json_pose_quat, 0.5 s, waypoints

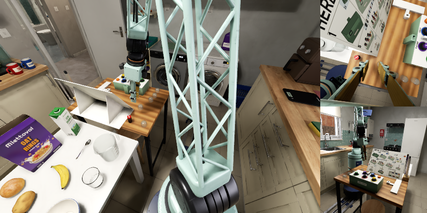R 600 -171 152, 16 7 -99, 54 -84 2, 40. Base. Camera 39 152 659, 52 -51 -69, -70 -71 0
{"arm": {"position": [0.600, -0.171, 0.152], "rotation": [0.013, -0.956, -0.281, -0.085], "gripper": 0.040}, "base": [0.000, 0.000, 0.000]}

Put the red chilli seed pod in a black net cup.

{"arm": {"position": [0.563, -0.087, 0.103], "rotation": [0.034, -0.949, -0.299, -0.098]}}
